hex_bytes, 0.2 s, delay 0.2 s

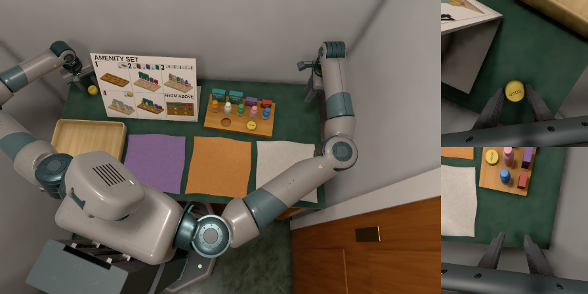R 364 992 591, 0 100 0, 11 0 99, 44. L -609 1137 705, 0 100 0, -85 0 -53, 50. Base. Camera 1161, 0 94 34, 100 0 0

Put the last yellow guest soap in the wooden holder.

800800800800800800A7E7FF8027FA800800800A54800800800
